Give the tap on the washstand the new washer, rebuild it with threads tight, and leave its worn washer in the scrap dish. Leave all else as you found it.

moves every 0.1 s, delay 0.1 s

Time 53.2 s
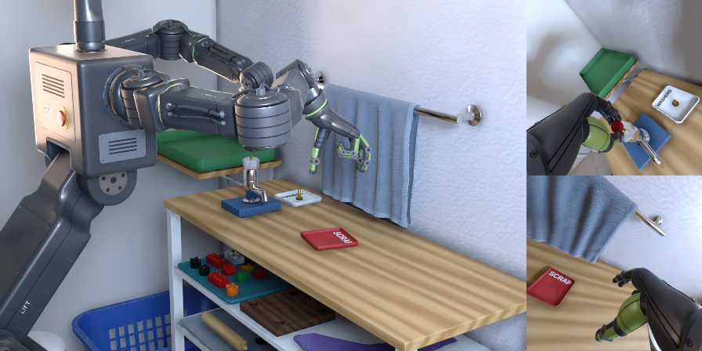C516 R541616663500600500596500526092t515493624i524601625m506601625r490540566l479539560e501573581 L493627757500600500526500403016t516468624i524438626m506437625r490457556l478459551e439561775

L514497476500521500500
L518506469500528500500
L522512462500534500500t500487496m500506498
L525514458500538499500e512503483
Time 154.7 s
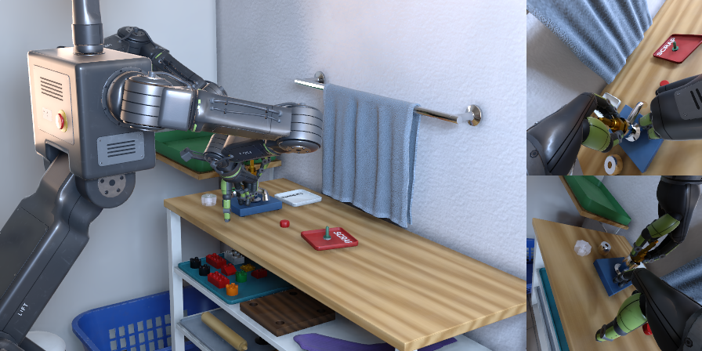C516 R483664737504599509536490593093t515493624i524601625m506601625r490540566l478539560e520594653 L492647760499600500400499500020t516467624i523432625m506432624r490458557l478459551e410566798

L502499500500524500500e502483496
L502499500500522500500r500499499
L502499500500522500500e500499500
L502500500500523499500e495521506
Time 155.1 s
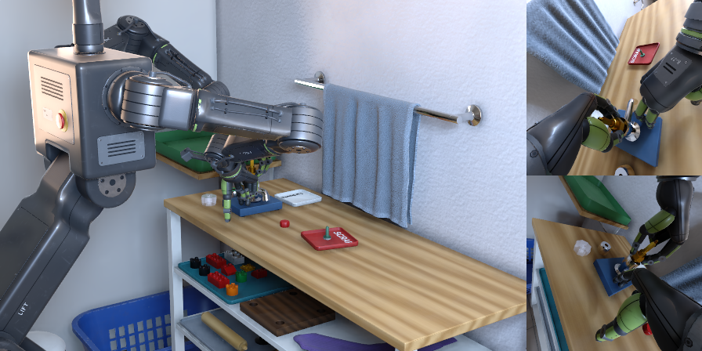C516 R483664737504599510536490593093t515493624i524601625m506601625r490540566l478539560e520594653 L492646760499600500406499534020t516467624i524432625m506432624r490458556l478458551e410562797

Rm501489501 L502500499500524499500e491536509
L501500499500525500500e493543507
L501500499499525501500t500481493r500499500e499540502
L501501498499529501500e504542497
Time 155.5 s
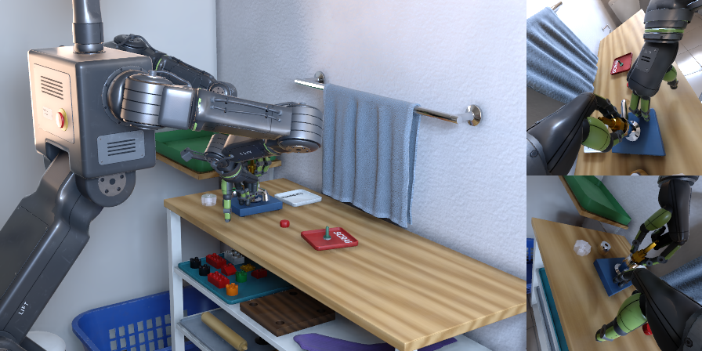C516 R483664737504599509536490593092t515493624i524601625m506600625r490540566l478539560e520594653 L492646760500600500424499565020t516467624i524431625m506432624r490457556l478458551e408578799

L500501498500539501500e516541490
L500501498500549501500
Rm501490502 L500501498499554501500
Rm501491503 L499501497499557501500
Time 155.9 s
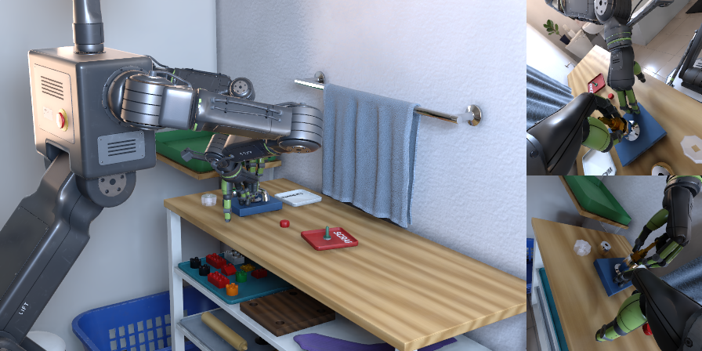C516 R483664737504599509536490593092t515493624i524601625m507600624r490540566l478539560e520594653 L493646760500600501482499598020t515466624i524431625m506431625r490457556l478458551e419590793

L498501497500558501500e551498464
L497500497500553502500e546492463
L497500497500532502500
hold
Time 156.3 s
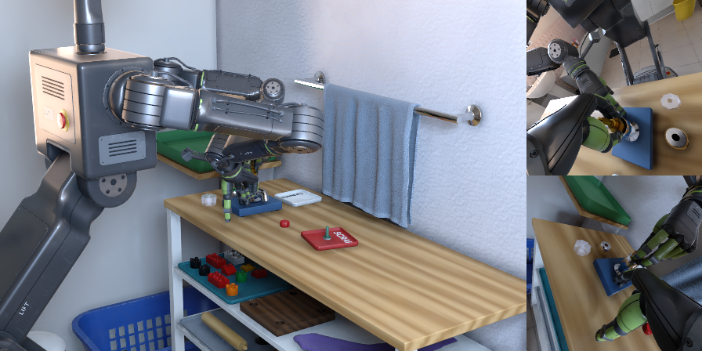C516 R483664737504599510536490593092t515493624i524601625m508599625r490540566l478539560e520594653 L493646760501600500549500587020t514467624i523432624m506432624r490457556l478458551e436588780

Rm499492503
hold
Rm499493502 Lt502486495i500504499m500505498
Rm499494502 Lt500496499i500501500m500501500
Lt500501500i500499500m500499500
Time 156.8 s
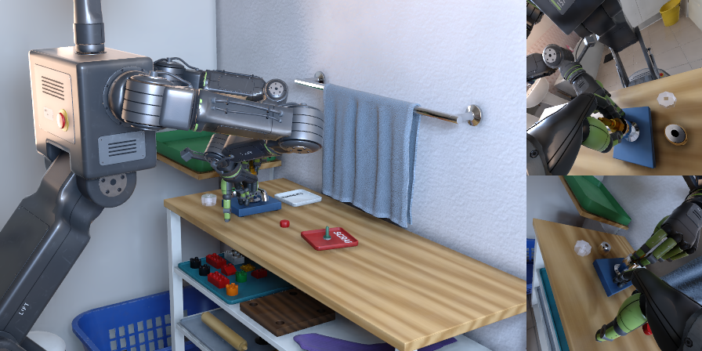C516 R483664737504599510536490593092t515493624i524601625m507599625r490540566l478539560e520594653 L493646760500600500550499587021t514468624i524432625m506432624r490457556l478458551e436588780

Lt500503500i500496500m500496500
Rm499495502 Lt500506500i500494500m500494500
Lt501511500i500494500m500492500r500500503l501502503
Rm499495502 Lt502510500i500498500m500497500r500502506l500502505
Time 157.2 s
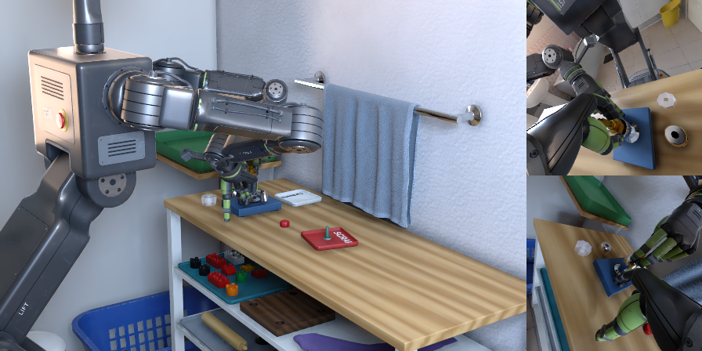C516 R483664737504599510536490593092t515493624i524601625m507599625r490540566l478539560e520594653 L492647760500600500550500587034t514475624i524427625m506426624r490457557l479459552e436588780

Rm499495502 L500499500t501505501i500500501m500501501r500501504l500501504
L500499500500495500500t501501500r500502505l500500502
Rm499496502 L500500500500475499500l500500502
L499500501500454499500r500502504e464502533
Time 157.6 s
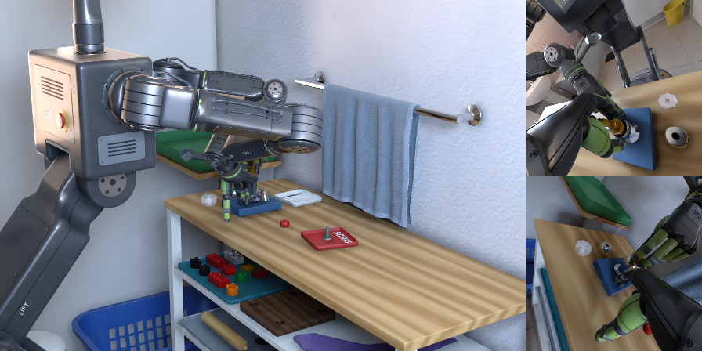C516 R483664737504599510536490593092t515493624i524601625m507600625r490540566l478539560e520594653 L493647759500600501536499593039t515480624i524426626m506426625r490459563l478460556e432589783

L499499501500445499500r500500502
L499499501500444499500r500500502l501500502e452496532
Rm499496502 L500499500499447499500
L501498500499451498500e466482519
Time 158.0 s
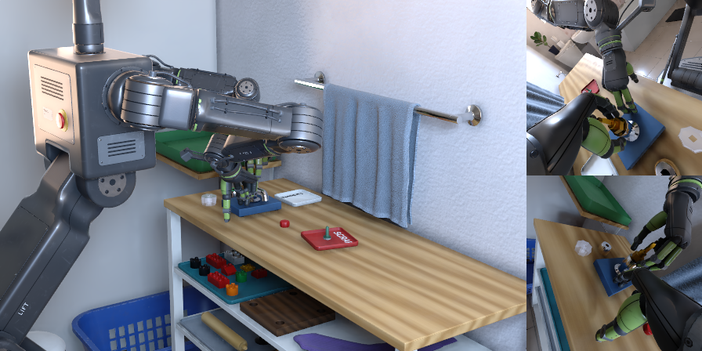C516 R483664737504599509536490593092t515493624i524601625m506600625r490540566l478539560e520594653 L492647760499600501457499591038t515480624i524426626m506427625r490460566l479461558e413587796

L500498499499458498500l500500501
L500498499499465499500
L500499499499470500500
L500499499500471500500
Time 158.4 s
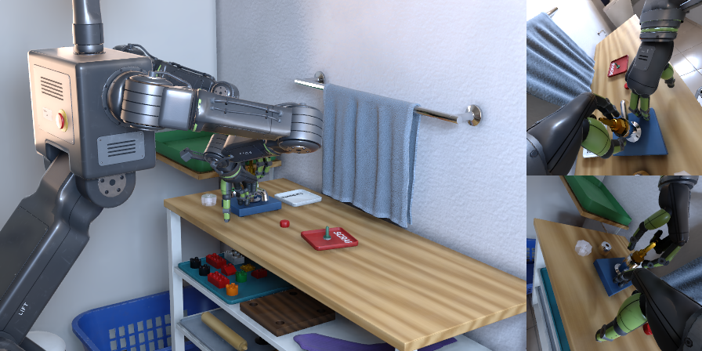C516 R483664737504599509536490593093t515493624i524601625m506600625r490540566l478539560e520594653 L493646760500600500416500555038t515480624i524426626m506427625r490460566l479461559e406579800

L499499499500470500500e497492502
Rm500496502 L500499499500469500500
L500499499500469500500
L501499499500467499500
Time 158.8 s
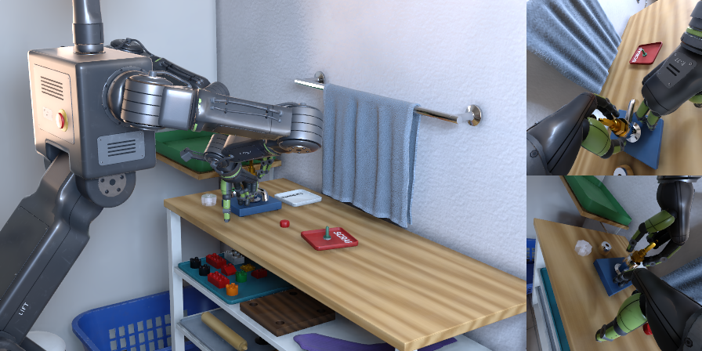C516 R483664737504599509536490593093t515493624i524601625m506601625r490540566l478539560e520594653 L492647759499600500401499513038t515480624i524426626m506427625r490460566l479461559e405577800

L501499500500461499500
L501499500500455500500
Rm500495502 L502499500500450500500e532509485
L502499499500446500500
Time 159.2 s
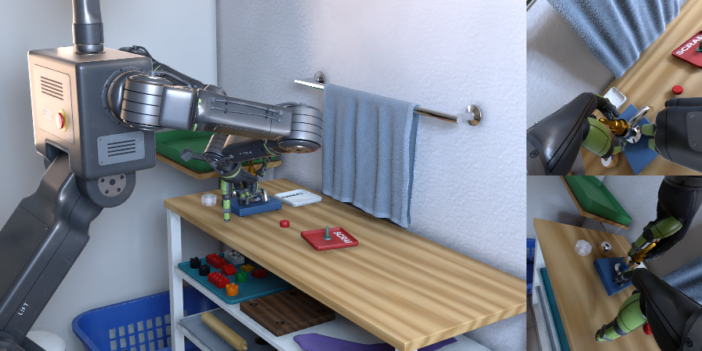C516 R483664737504599509536490593093t515493624i524601625m506601625r490540566l478539560e520594653 L493646760500600499413499450038t515480624i524426626m506427625r490460566l479461559e413582797

L501499499501443500500e543510474
Rm500494502 L500500499501443500500
L500500499501443500500e540503468
Rm500493503 L499500500500443501500e539486467
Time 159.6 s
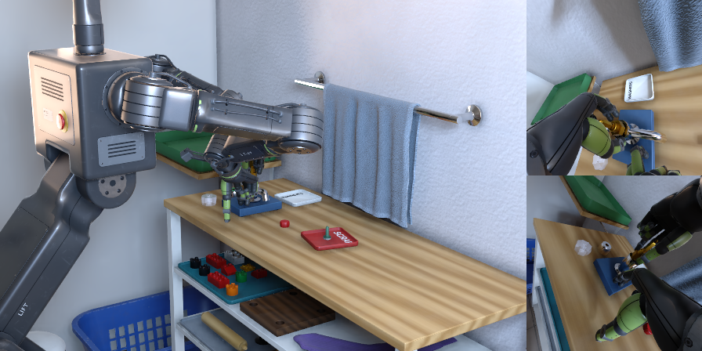C516 R483664737504599509536490593093t515493624i524601625m507602625r490540566l478539560e520594653 L493647759501600500480500402038t515480624i524426626m506427625r490460566l479461559e431586785

L500499500500443501500e536479466
L500499500500445500500e528478469
L500497500501463500500e518483478
Rm499492502 L500498501500484500500
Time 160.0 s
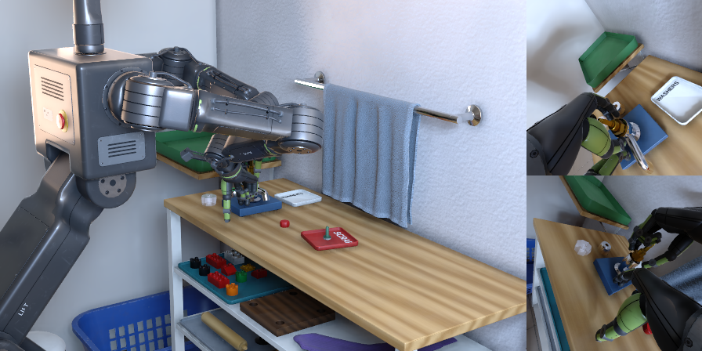C516 R483664737504599510536490593093t515493624i524601625m507602626r490540566l478539560e520594653 L493646759500600500550500414038t515480624i524426626m506427625r490460566l479461559e443578773

R498511496m499492502
hold
Rm499491502 L499500500500501500500t500497500i500504500m500504500
Lt500496500i500506500m500505500
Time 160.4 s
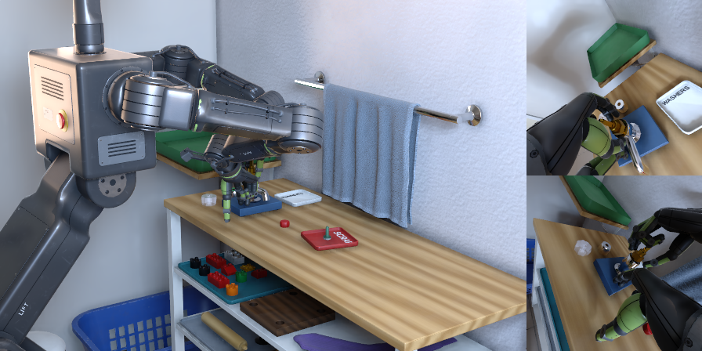C516 R483664737504599510536490593093t515493624i524601625m506602625r490540566l478539560e520594653 L493646759500600500553500415037t515480624i524427626m506428625r490460566l479461559e443578772

Lt500496500i500506500m500505500
Lt500496500i500506500m500505500
Rm499490502 Lt500497500i500506500m500505500
Lt500497501i500506500m500505500
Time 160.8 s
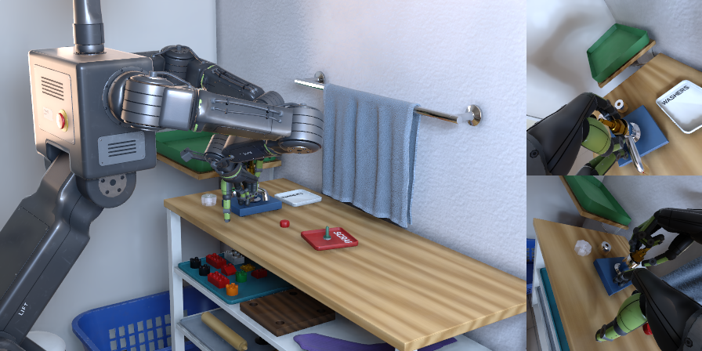C516 R483664737504599510536490593093t515493624i524601625m506602625r490540566l478539560e520594653 L493647759500600500553500415026t515475624i524435626m506434626r490460566l479461559e443578772

Rm500490502 Lt500496500i500500499m500500499
Lt500495500
Lt500494499i499506499m500505499r500500499
Rm500490502 Lt501488497i499512498m500510498r500500497l500500498
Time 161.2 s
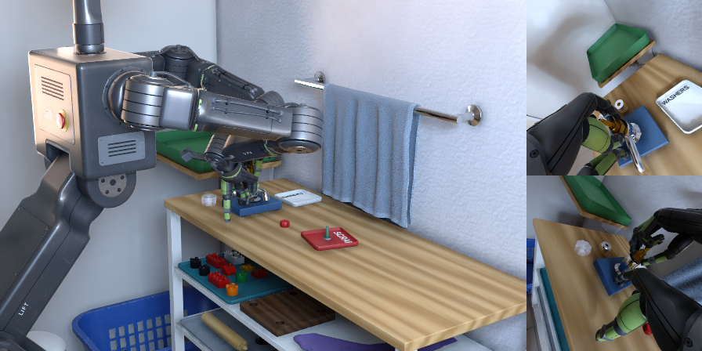C516 R483664737504599510536490593093t515493624i524601625m506601625r490540566l478539560e520594653 L493647759500600500553500415023t515472625i524435625m506434625r490460566l479461559e443578772

L500499500500501500500t502481493i498515496m500513495
L500499500500519500500t502480493m500512495r500500497l501500497
Rm500489501 L500500500500542500500r500500497e486483517
L500500501500554500500m500510496r500500497l501499498
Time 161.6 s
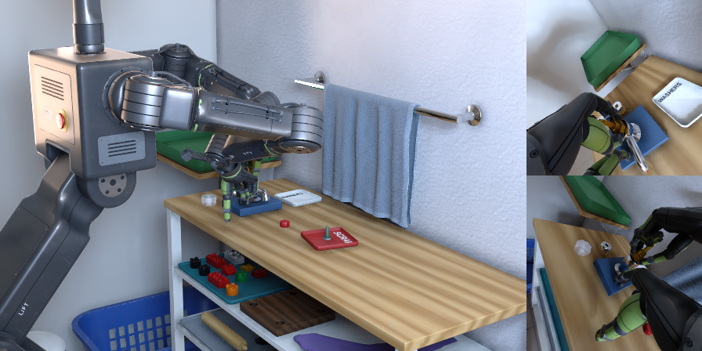C516 R483664737504599510536490593093t515493624i524601625m506601625r490540566l478539560e520594653 L493647760500600500526500403020t515472624i524437626m506437625r490460562l479460556e441575776

Rm500489502 L500500500500557500500r500500497l500499498
L499500500500557500500t503479493r500500497l500500498e470484528
L499500500500556500500l500500498
L499500500500555501500r500499497l500499498e463487527
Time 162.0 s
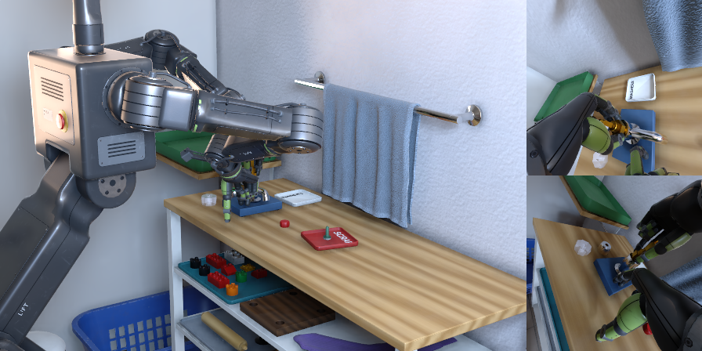C516 R483664737504599509536490593093t515493624i524601625m506601625r490540566l478539560e520594653 L493647760500600500444500417020t515472624i524438625m506437625r490460559l479460554e428568787

L499500500500556501500
L498500500500554501500e463491521
L498501500499551501500r499499499l500499498
L498501501499542500500e483487506
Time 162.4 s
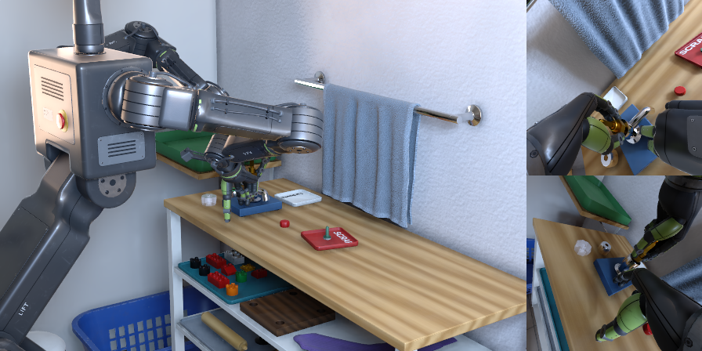C516 R483664737504599509536490593093t515493624i524601625m506601625r490540566l478539560e520594653 L493647759499600500401500483020t516472624i524437626m506437625r490459557l478458552e413564796

Rm500489503 L499500501499528500500
L499500501500519500500t501480494i498513496r500498499
L499500500500517501500
L499500501500517501500
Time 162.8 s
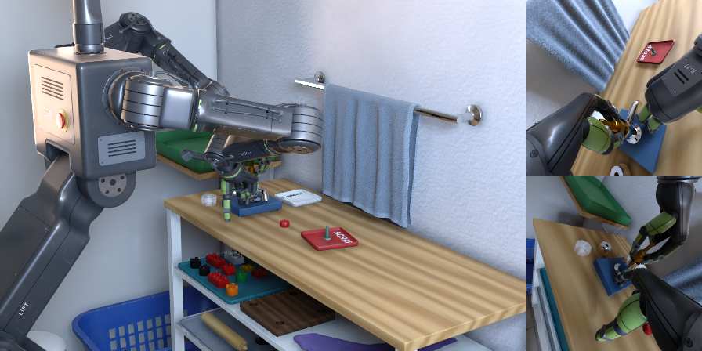C516 R483664737504599510536490593092t515493624i524601625m507600625r490540566l478539560e520594653 L493647759500600500402500520020t516471624i524437626m506437625r490457556l478458551e412557795

L500500501500516501500e505492495
L500501501500516500500
Rm499489502 L500501501500519500500e487535515
L500501501500522501500e484549517
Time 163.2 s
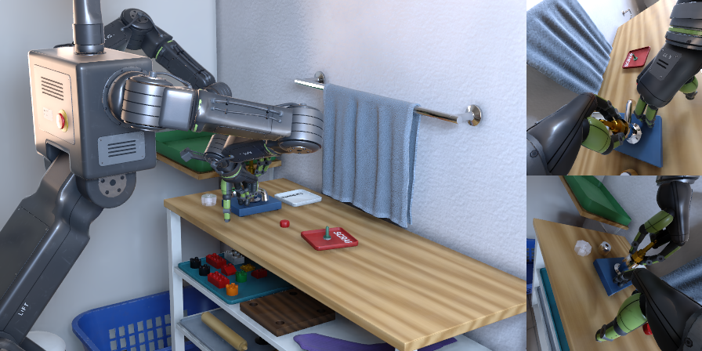C516 R483664737504599510536490593093t515493624i524601625m507601626r490540566l478539560e520594653 L493647759501600500410501545020t516472624i524437626m506437625r490457556l478458550e411561796

L499502502500524501500e489549511
Re499502503 L499502501500525501500e496544505
L499502501501531501500e505545498
L499502501501542502500e516542490
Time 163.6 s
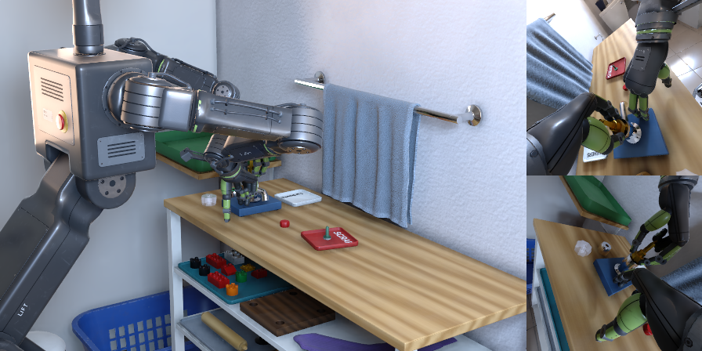C516 R483664737504599510536490593093t515493624i524601625m507601626r490540566l478539560e520594653 L493646759501600500435500576019t516472624i525437626m506437625r490457556l478458550e409581799

L499503501500551502500
L499503501500555502500
Rm499489501 L498502501500556502500e549505468
L498502501500557502500e549495463
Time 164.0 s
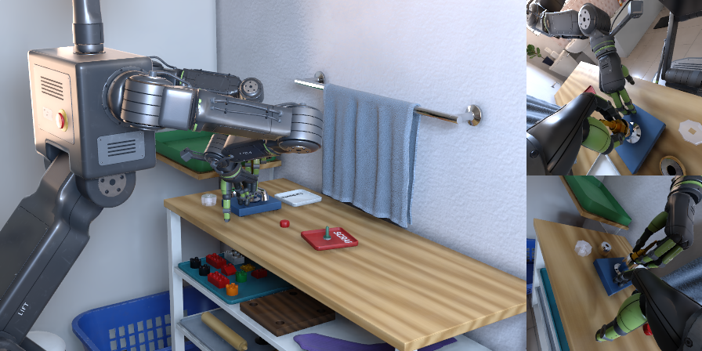C516 R483664737504599510536490593093t515493624i524601625m507601625r490540566l478539560e520594653 L493646760501600500508500600019t516471624i525437626m506437625r490457556l478458550e425589789

L498502501501548501500
L499501500501527501500
hold
Rm498488502 L498501501
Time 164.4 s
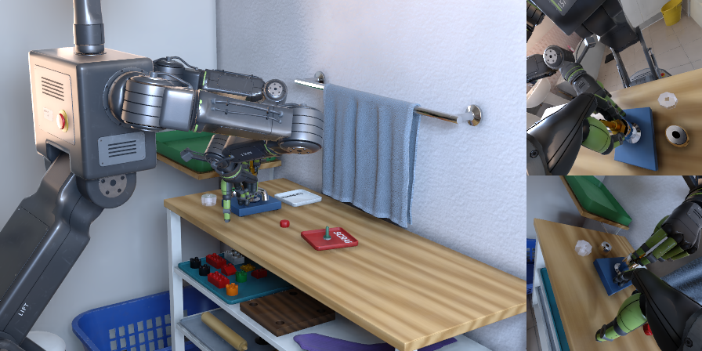C516 R483664737504599510535490593093t515493624i524601625m507601625r490540566l478539560e520594654 L493647759501600499550500586019t516472624i525437626m506437625r490457556l478458550e436587780

hold
L499501501501500501500
hold
Rm499488503
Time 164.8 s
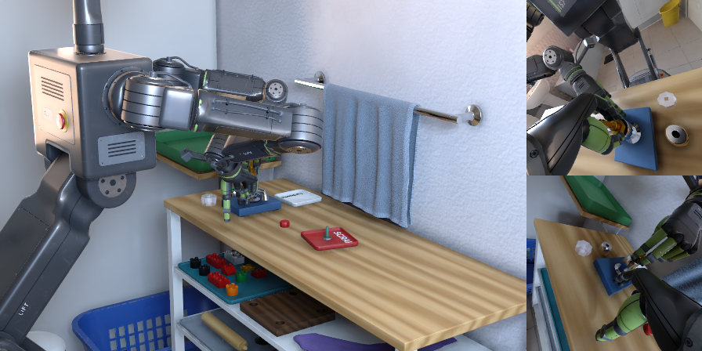C516 R483664737504599510535490593093t515493624i524601625m506601625r490540566l478539560e520594653 L493647760501600499551500586020t516472624i524437626m506437625r490457556l478458550e436587780

Lt501488497i498508498m500506498
Lt500498500i500501500m500501500
Rm499487502 Lt500502500i500498500m500498500
Lt500503500i500496500m500496500
Lt500507500i500491500m500492500r500501501l500501501
Lt500508500i499489499m500490500r500501502
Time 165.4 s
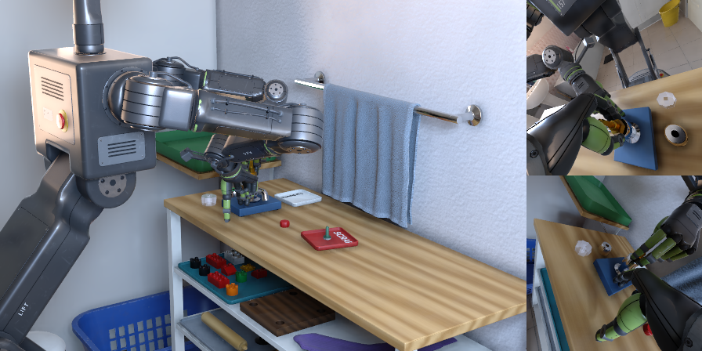C516 R483664737504599510535490593093t515493624i524601625m506601625r490540566l478539560e520594653 L493647760500600500550500586028t515476624i525432626m506432625r490457556l478458551e436588780

Lt500505500i499493500m500490500r500502506l501502505
L499499499i499498500m500495500r500501504l501501504
Li500501500m500501500r500503504l501501506
Lr500501505l500501504
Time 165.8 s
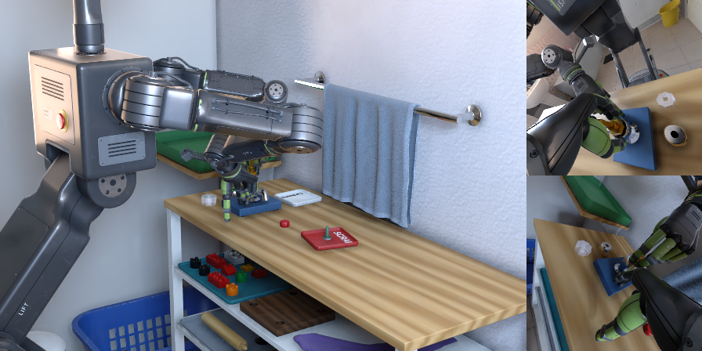C516 R483664737504599510536490593093t515493624i524601625m506600625r490540566l478539560e520594653 L492647760500600500550500586041t515481624i524426626m506424625r490459561l479460556e436588780

L500499500500491500500l500501504
L500500500500470500500r500499503l500500502e477499521
L499500500500452499500
L499499501500445499500
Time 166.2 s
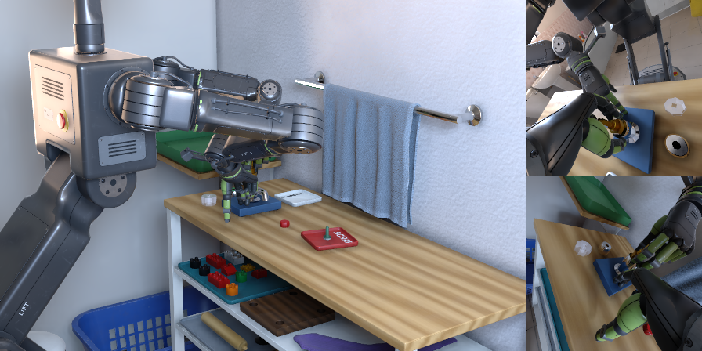C516 R483664737504599510536490593092t515493624i524601625m506600625r490540566l478539560e520594653 L493647760500600501513499599040t515481624i524426625m506426625r490460566l478461560e427587788

L499499500500444499500e452494531
L500499500500446499500
L501498499499450498500e466479518
L501498498499459498500
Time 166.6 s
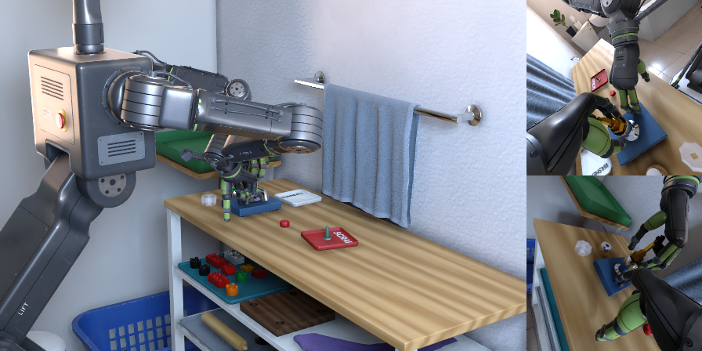C516 R483664737504599509536490593092t515493624i524601625m506600625r490540566l478539560e520594653 L492647760500600501438499579040t515481624i524426625m506426625r490460566l478461560e410582798

L500498499500467499500
L500499499500470500500
Rm500489502 L500499499499470500500e497486501
L499499498499471500500
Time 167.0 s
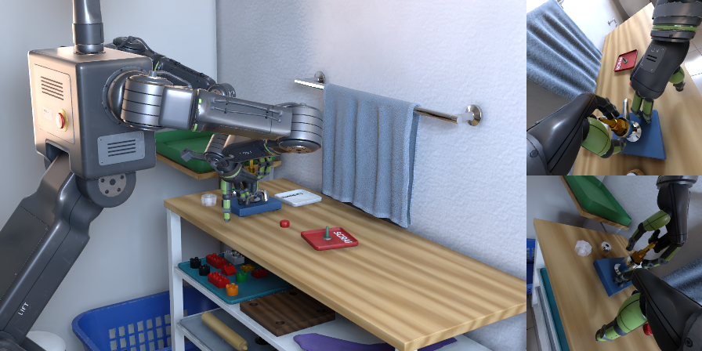C516 R483664737504599509536490593092t515493624i524601625m506600625r490540566l478539560e520594653 L493647760500600500409500542040t515481624i524426625m506426625r490460566l478461560e406574800

L499499499500471500500
L500499499500471500500
L501499499500467499500
Rm500490503 L501499499500460499500
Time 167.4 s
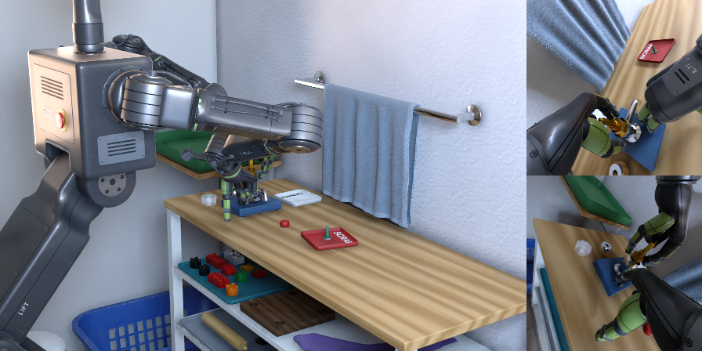C516 R483664737504599509536490593092t515493624i524601625m506600625r490540566l478539560e520594653 L492647760499600500400499498040t515481624i524426625m506426625r490460566l478461560e407576800

L501498499500454500500
L502498499500449500500e532510485
L502499499501445500500
L501500499501444500500e542510474
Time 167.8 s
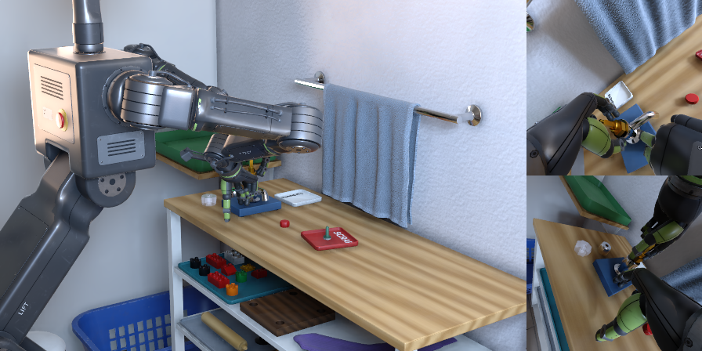C516 R483664737504599510536490593092t515493624i524601625m506600626r490540566l478539560e520594653 L493647760500600499428500431040t515481624i524426625m506426625r490460566l478461560e419581794

L500500499501444500500
Rm499491502 L500499500500443500500e539507468
L499500499500443501500e535497468
L499500500500444501500e532487468
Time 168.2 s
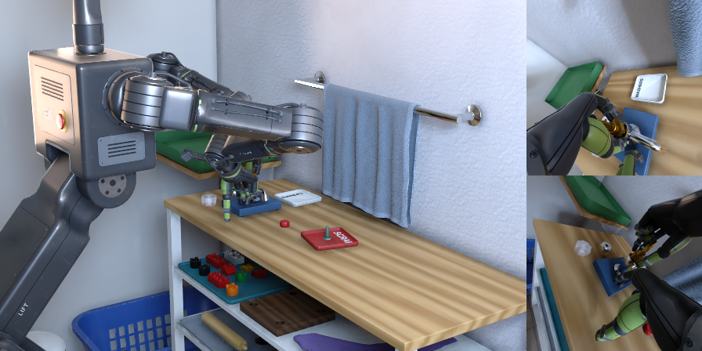C516 R483664737504599510536489593092t515493624i524601625m506600626r490540566l478539560e520594653 L493647760500600499503499400040t515481624i524426625m506426625r490460566l478461560e435584781

L500499500500448500500e528485470
L500498500501467500500
Rm500492501 L499498499500488500500e507496492
hold
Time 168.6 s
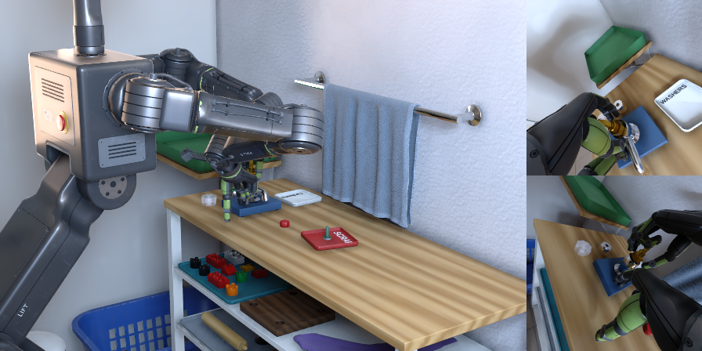C516 R483664737504599510536489593092t515493624i524601625m507600625r490540566l478539560e520594653 L493647759500600500551500414040t515481624i524426625m506426625r490460566l478461560e443580773

L500499501500500500500
Rm499491502
hold
Rm499492502 Lt500495500i500505500m500505500
hold
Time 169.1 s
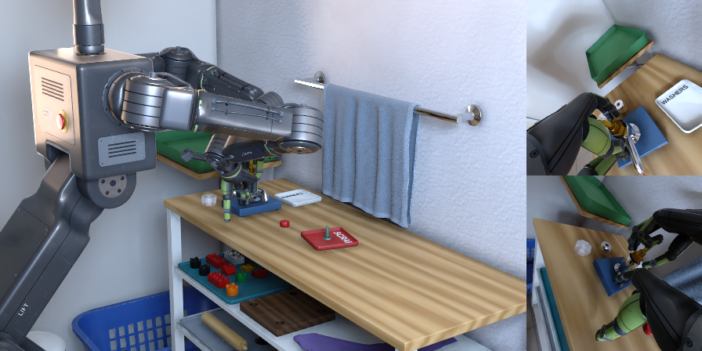C516 R483664737504599510536490593092t515493624i524601625m506600625r490540566l478539560e520594653 L493647759500600500552500414039t515481624i524426625m506426625r490460566l478461560e443579773

Lt500495500i500505500m500505500
Rm499491503 Lt500496500i500505500m500505500
Lt500496500i500505500m500505500
Rm499492503 Lt500496500i500505500m500502500
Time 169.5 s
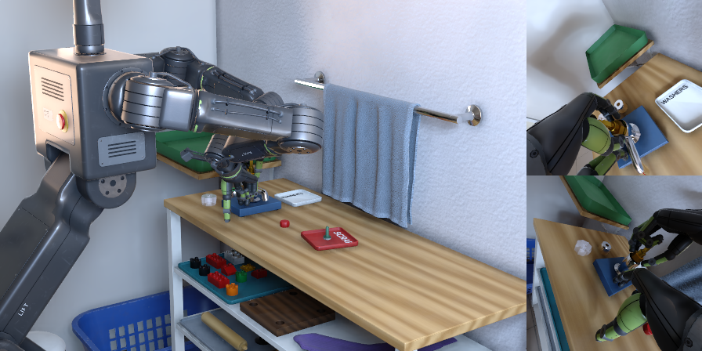C516 R483664737504599510536490593092t515493624i524601625m506600625r490540566l478539560e520594653 L493647760500600500551500414027t515475625i524434626m506433626r490460566l478461560e443579773

Lt499500500i500505500m500500499
hold
Lt500491498i499504499m500505499r500500499l500500499
Lt501484496i499506498m500509498r500500497l501500497
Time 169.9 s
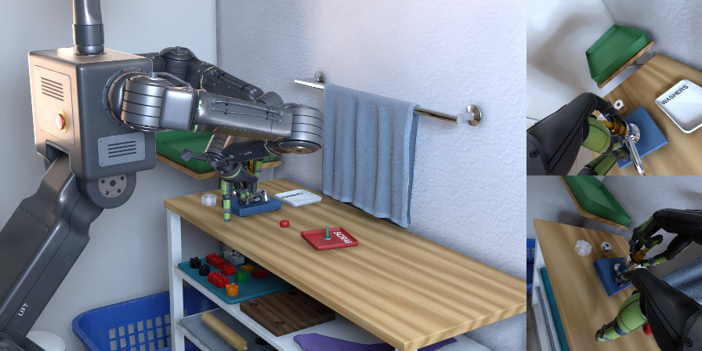C516 R483664737504599510536490593092t515493624i524601625m506600625r490540566l478539560e520594653 L493647760500600500551500414024t515474625i524437626m506433625r490460566l478461559e443579773

Rm500492502 L499500500500504500500m500507498
L499500500500523500500t502484495i499507497m500508497r500500497l501499497
L500499501500544500500r500500497l501500498
L499499501500554500500l500500498e478482525
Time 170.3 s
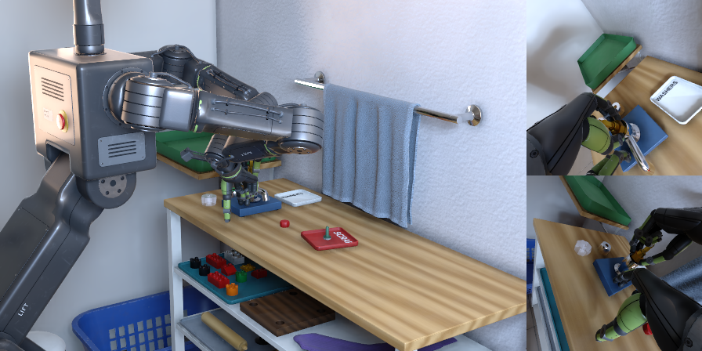C516 R483664737504599510536490593093t515493624i524601625m506601625r490540566l478539560e520594653 L493647759500600500520500402021t515472624i524437625m506435625r490460562l479460556e440577777

L499499501500556500500t502482495i498508498m499508497r500500497l500500498
L499499500500556500500t502479494i498509497m499509497l500500498e469483528
L499500500500556500500t501478493i498510497r500499497l500499498
L499500501500556501500l500499498e462488527
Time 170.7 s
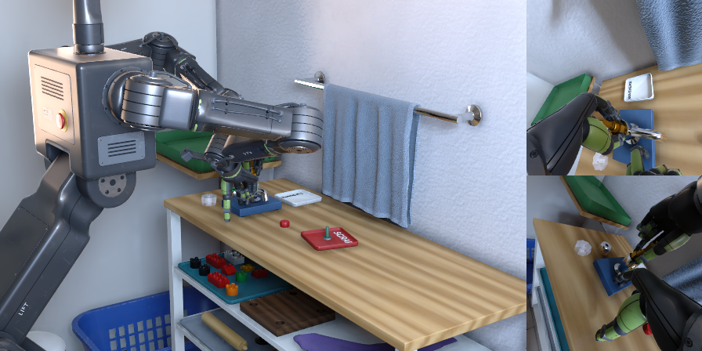C516 R483664737504599510536490593093t515493624i524601625m506601625r490540566l478539560e520594653 L493647759500600500440500420021t517472624i523437625m505436625r490460559l479460553e427570789

L499500501499556501500l500499498
L499500502499553500500r499499499e464489519
Rm500491502 L498500502500550500500
L499500502500539500500t500480494r500499499l500499499
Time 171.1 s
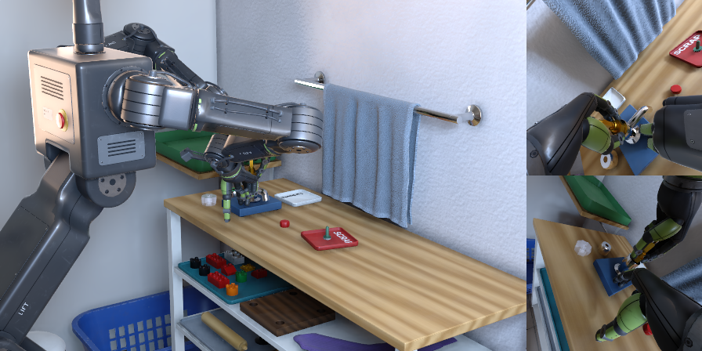C516 R483664737504599510536490593093t515493624i524601625m506601625r490540566l478539560e520594653 L492647759500600501401500488020t517471624i523436625m505435625r490458557l478459552e413564796

L500500502499526500500
L500500502499518500500e504482494
L500500501500516500500
L500500502500516501500t499480493i499512496r499499499
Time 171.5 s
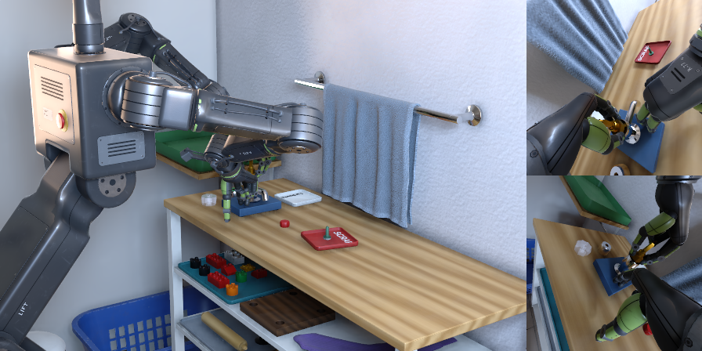C516 R483664737504599510536490593093t515493624i524601625m507601625r490540566l478539560e520594653 L492647759500600500402500521020t517471624i523436625m505435625r490458556l478458551e413557795

L501500502500516501500e505495496
L501500502501517500500e493519509
L500500502500520500500e484540517
L500501502500523501500e485548515
